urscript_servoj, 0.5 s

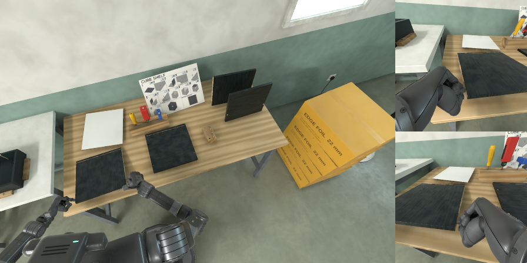R joints 11 21 -41 102 9 -44 69, 441 -9 813, 12 62 -78, 99 -14 4, 0, tips 21 44 81, 17 50 125, 6 44 74, -10 41 66, -22 39 60. L joints 18 69 -55 97 54 -7 59, 431 307 814, 15 -61 -78, -98 -20 -3, 0, tips 21 -44 80, 17 -51 125, 6 -44 75, -10 -40 66, -22 -38 60. Torso joints 357. Base. Camera -54 -304 2033, 49 -15 -86, -32 -95 -2
servoj([0.1958, 0.3631, -0.7157, 1.7843, 0.1573, -0.7731, 1.2043]) # right
rq_move(255) # right
set_thumb([0.021, 0.044, 0.081]) # right
set_index([0.017, 0.050, 0.125]) # right
set_middle([0.006, 0.044, 0.074]) # right
set_ring([-0.010, 0.041, 0.066]) # right
set_little([-0.022, 0.039, 0.060]) # right
servoj([0.3123, 1.2017, -0.9567, 1.6988, 0.9497, -0.1158, 1.0382]) # left
rq_move(255) # left
set_thumb([0.021, -0.044, 0.080]) # left
set_index([0.017, -0.051, 0.125]) # left
set_middle([0.006, -0.044, 0.075]) # left
set_ring([-0.010, -0.040, 0.066]) # left
set_little([-0.022, -0.038, 0.060]) # left
set_torso([0.357])
set_base([0.000, 0.000, 0.0000])

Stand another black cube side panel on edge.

servoj([0.3059, 0.3752, -0.6931, 1.9856, 0.2502, -1.0319, 1.2230]) # right
set_index([0.018, 0.046, 0.124]) # right
set_ring([-0.010, 0.040, 0.067]) # right
set_little([-0.022, 0.039, 0.059]) # right
servoj([0.3769, 1.3498, -0.8789, 1.9049, 1.0412, -0.2509, 1.0889]) # left
set_thumb([0.021, -0.045, 0.080]) # left
set_index([0.018, -0.042, 0.122]) # left
set_middle([0.006, -0.043, 0.075]) # left
